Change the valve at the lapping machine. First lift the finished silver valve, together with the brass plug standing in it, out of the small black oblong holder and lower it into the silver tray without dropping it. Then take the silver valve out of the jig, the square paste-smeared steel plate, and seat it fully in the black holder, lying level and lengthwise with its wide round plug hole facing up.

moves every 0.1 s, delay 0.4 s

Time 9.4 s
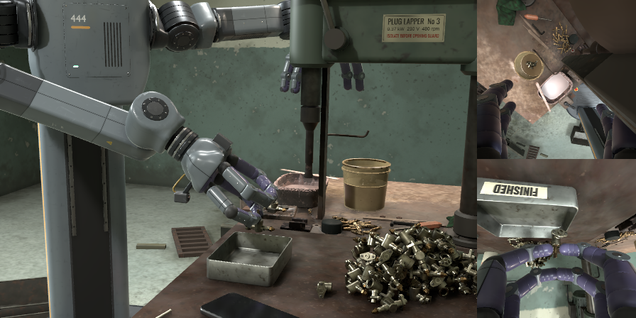C510 R515569486580559486518500598009t522486656i522514657m478507656r478493656e359499507 L550518572500600499411499455151t522588676i522412676m478412676r478588676e543477675

R500499500
hold
R500501500
R500508500
R500516500
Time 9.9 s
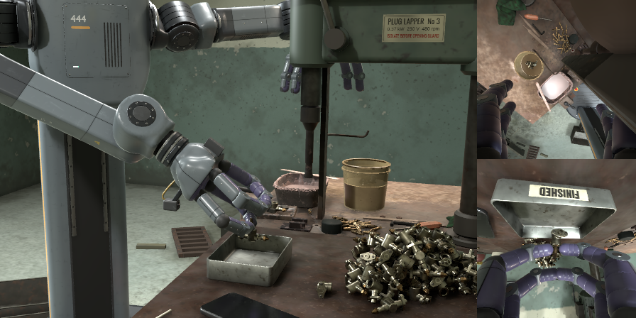C510 R512569477580559486518499598009t522486656i522514657m478507656r478493656e360493506 L550518572500600499411499455151t522588676i522412676m478412676r478588676e543477675

R500521501
R500521501
R499516500
R499510500
hold
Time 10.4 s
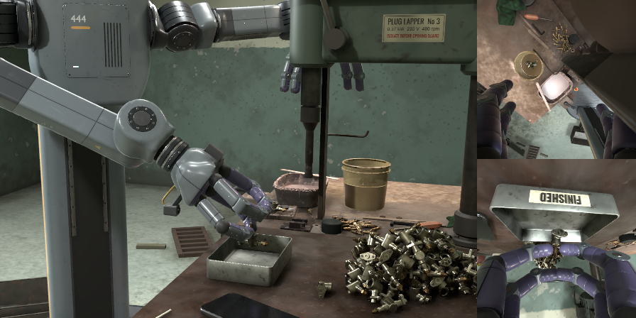C510 R512572476579559486518500598009t522486656i522514657m478507656r478493656e360496507 L550518572500600499411499455151t522588676i522412676m478412676r478588676e543477675

hold
hold
Rt500503499i500495498m500496498r500504498
Rt500501500i500499500m500499500r500501500
Rt500498500i500502500m500501500r500499500
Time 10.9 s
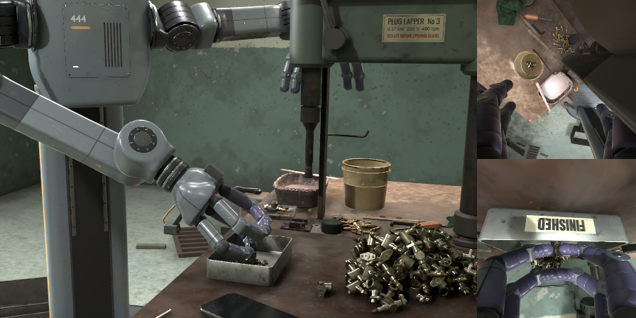C510 R512580476579559486518500598009t522486656i522514657m478507656r478493656e361502508 L550518572500600499411499455151t522588676i522412676m478412676r478588676e543477675

Rt500497500i500503500m500503500r500497500
Rt500495500i500505500m500504500r500496500
R500500500t500493500i500507500m500511500r500489500
Rt500496500i500504500
Ri500502500
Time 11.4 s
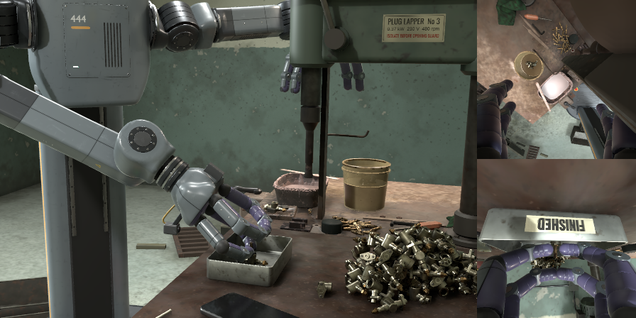C510 R512580477579559486518500598009t522486656i522514657m478508656r478492656e361502508 L550518572500600499411499455151t522588676i522412676m478412676r478588676e543477675

Rt500501500i500500499
hold
R499494500
R498484501
R498475507
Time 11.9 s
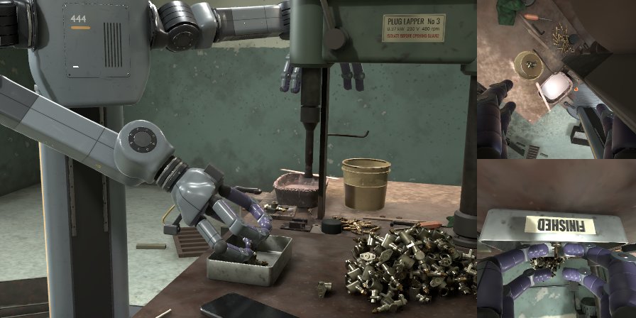C510 R512580476579559485518500598022t522479656i522521657m478519656r478481656e361502508 L550518572500600499411499455151t522588676i522412676m478412676r478588676e543477675

R498472519
R500478532500499501500
R503490544500498502500
R505499552500498502500e501507501
R506502554500498502500e503510502
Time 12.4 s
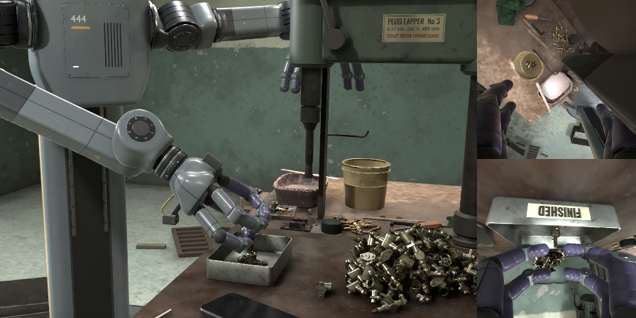C510 R511574478579559485518500598021t522480656i522520656m478520656r478480656e359498507 L550518572500600500411499455151t522588676i522412676m478412676r478588676e543477675

R505502553501498502500
R505502553501498502500
R505502554500498502500
R505501554500498502500
R505502554501497502500
